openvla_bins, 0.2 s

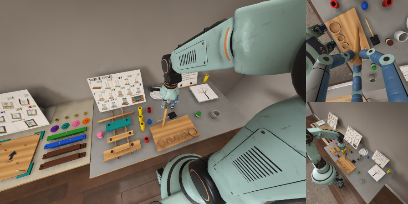R 78 15 568, 1 61 79, 56 -66 50, 13, tips 0 -14 146, 13 6 146, -12 8 146. Base. Head -17 53. Camera 1562, 0 -61 -79

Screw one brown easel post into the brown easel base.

128 128 128 128 183 200 0 128 128 128 128 128 128 128 128 128 128 128 128 128 128
